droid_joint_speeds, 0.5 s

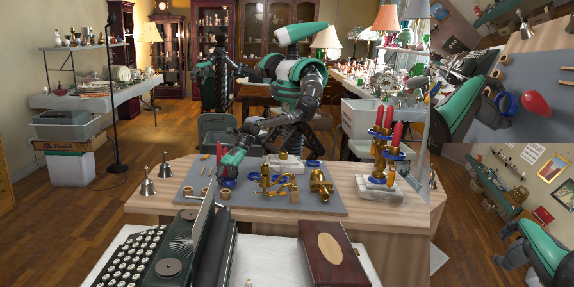R joints 66 69 -43 122 62 -72 39, 501 -232 321, 26 5 -97, 95 17 26, 40, tips 15 19 124, 24 74 125, 6 74 126, -10 40 65, -21 39 60. L joints 52 55 -42 48 57 -49 14, 586 592 50, 1 0 -100, -90 -43 0, 60, tips 15 -7 124, 24 -82 125, 6 -83 125, -10 -42 57, -21 -41 52. Torso joints 347. Base. Camera 976 1735 609, -27 -91 -32, -96 28 0

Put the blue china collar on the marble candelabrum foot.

[0.00, 0.00, 0.00, -0.01, 0.00, 0.00, 0.00, 0.58, 0.000, 0.000, 0.000, 0.000, 0.000, 0.000, 0.000, 0.000, 0.000, 0.000, 0.000, 0.000, 0.000, 0.000, 0.000, -0.51, 0.75, 0.08, 1.03, 0.58, 0.07, -0.13, 0.53, 0.000, 0.000, 0.000, 0.000, 0.000, 0.000, 0.000, 0.000, 0.000, 0.000, 0.000, 0.000, 0.000, 0.000, 0.000, 0.000, 0.000, 0.000, 0.000]
